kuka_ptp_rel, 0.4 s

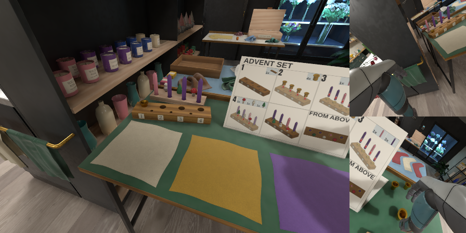R joints 120 95 -80 100 75 -61 29, 650 -703 105, 0 1 -100, 94 -33 -1, 63, tips 21 16 153, 30 100 155, 6 100 155. L joints -2 55 75 129 82 -94 5, 409 599 154, 0 0 -100, -100 0 0, 119, tips 21 13 152, 30 -130 154, 6 -130 154. Torso joints 284. Base. Head 4 37. Camera 264 6 447, 80 6 -60, 7 -100 0

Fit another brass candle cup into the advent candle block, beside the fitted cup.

R: PTP_REL {A1 -0.50, A2 -0.60, A3 -0.25, A4 -1.22, A5 0.05, A6 0.83, A7 -0.46}
R: GRIP(63.2)
L: PTP_REL {A1 -0.01, A2 0.07, A3 -0.08, A4 -0.01, A5 -0.04, A6 0.04, A7 0.06}
